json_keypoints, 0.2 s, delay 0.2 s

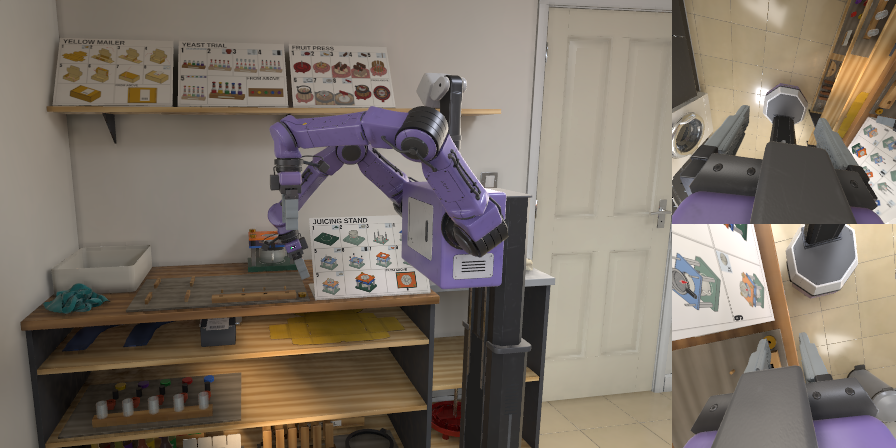R 418 -324 956, -35 1 -94, 3 100 0, 42. L 500 98 1207, 0 0 -100, 0 -100 0, 94. Base. Camera 608 1321 1417, -18 -97 -17, -98 18 0
{"right": {"points": [459.6, -325.5, 1068.9, 417.1, -355.4, 956.4, 419.2, -293.3, 956.2]}, "left": {"points": [499.6, 97.7, 1327.0, 499.6, 40.7, 1207.0, 499.6, 154.7, 1207.0]}, "base": [0.0, 0.0, 0.000]}

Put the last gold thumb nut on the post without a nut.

{"right": {"points": [459.5, -342.0, 1053.2, 417.1, -371.9, 940.6, 419.3, -309.8, 940.5]}, "left": {"points": [498.6, 97.4, 1327.5, 498.7, 40.4, 1207.5, 498.7, 154.4, 1207.5]}, "base": [-0.1, 0.0, 0.000]}
